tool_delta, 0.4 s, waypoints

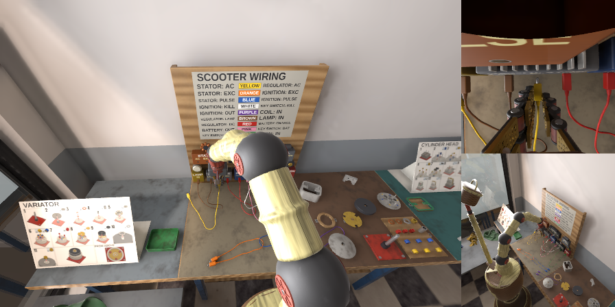R -61 770 649, -1 98 22, 100 -1 7, 11. Base. Camera 863, 0 65 76, 100 0 0

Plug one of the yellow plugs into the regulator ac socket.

R521500504500503500489 B500500500
